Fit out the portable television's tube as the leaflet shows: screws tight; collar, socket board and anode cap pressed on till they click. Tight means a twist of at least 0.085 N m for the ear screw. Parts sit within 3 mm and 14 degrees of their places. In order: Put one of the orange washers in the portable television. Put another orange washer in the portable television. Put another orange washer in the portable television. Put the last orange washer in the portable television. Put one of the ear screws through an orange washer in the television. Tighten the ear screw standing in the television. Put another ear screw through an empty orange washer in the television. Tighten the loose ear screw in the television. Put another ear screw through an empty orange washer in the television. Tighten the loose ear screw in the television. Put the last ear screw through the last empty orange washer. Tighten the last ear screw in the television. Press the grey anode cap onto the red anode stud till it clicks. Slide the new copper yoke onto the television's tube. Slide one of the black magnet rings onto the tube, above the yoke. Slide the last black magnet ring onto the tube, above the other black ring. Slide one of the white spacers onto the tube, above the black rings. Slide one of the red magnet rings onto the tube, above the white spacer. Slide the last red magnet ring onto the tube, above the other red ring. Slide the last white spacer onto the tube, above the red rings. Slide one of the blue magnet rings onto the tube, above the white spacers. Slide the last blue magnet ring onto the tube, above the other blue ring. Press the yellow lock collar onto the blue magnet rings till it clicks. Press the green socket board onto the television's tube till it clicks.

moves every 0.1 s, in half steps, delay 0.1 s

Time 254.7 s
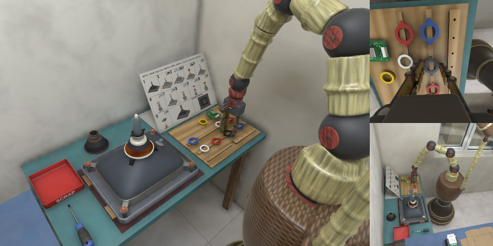C539 R563701486500600500567500426044e577537443

R493454493
R472430481
R448422463
R429422452
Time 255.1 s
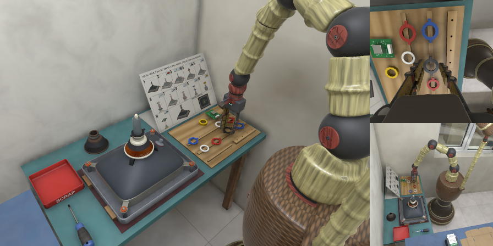C539 R560691484500600501567501426044e575527435

R420428446
R418430447
R418430447
R419430445
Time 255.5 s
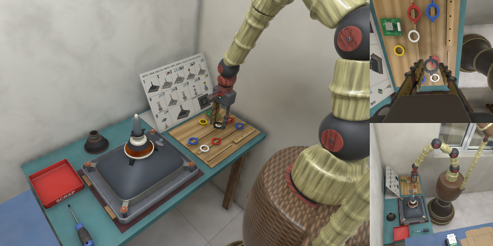C539 R543677474501600501567500426044e569517422

R419432445
R419430445
R419432445
R418430447
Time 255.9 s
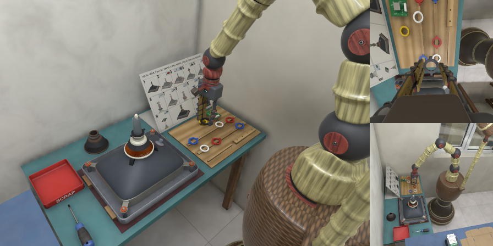C539 R524662461501600501567500426044e565510410

R418432447
R418430447
R420430446
R420430446
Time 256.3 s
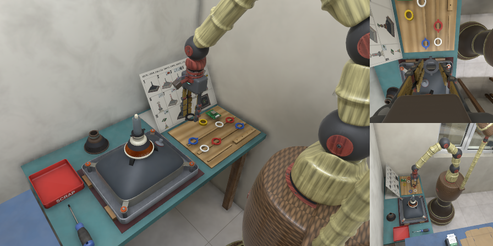C539 R510650452501600501567500426044e563505399

R419430448
R418432447
R418432447
R418432447
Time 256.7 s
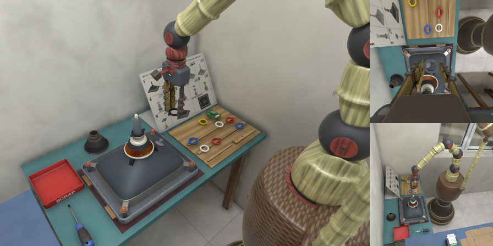C539 R493636441501600501567500426044e560502392

R419434448
R416440446496498502500
R416450446
R424474451499500502500
